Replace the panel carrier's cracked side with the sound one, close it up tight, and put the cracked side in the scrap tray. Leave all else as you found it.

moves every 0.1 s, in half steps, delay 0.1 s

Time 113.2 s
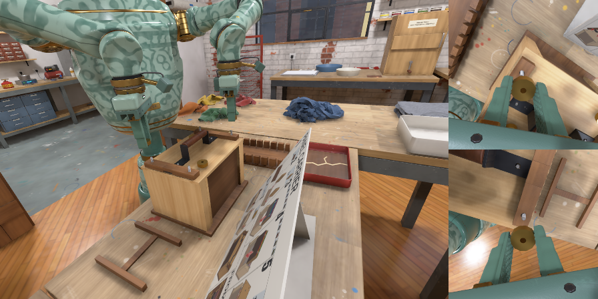C528 R448558363500600500507500400026e381474356 L502558401500600500488500401026e523478465

R500502500 L499502501
R506516500 L496518501
R510530498 L492532503
R510532498 L492534503
R504524499 L496524501
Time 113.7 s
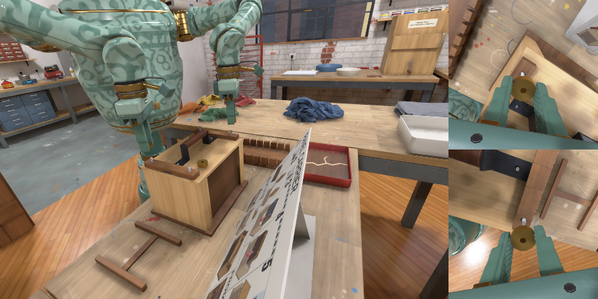C528 R449561363500600500507500400026e382477356 L501562401500600500488500401026e523480465

R500520500e507506501 L496520501
R499518501 L499518501
hold
R500504500 L500502500
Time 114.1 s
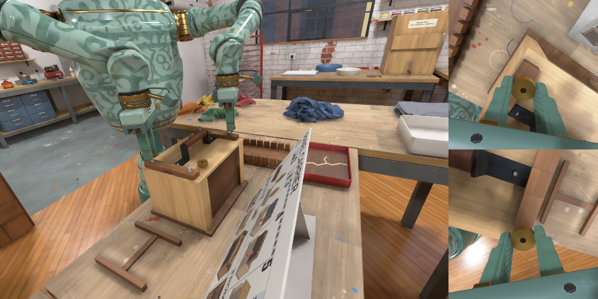C528 R450566363500600500507500400026e384479356 L500566401500600500488500401026e523483464

hold
hold
R500506500 L499506501
R500512500 L500512500
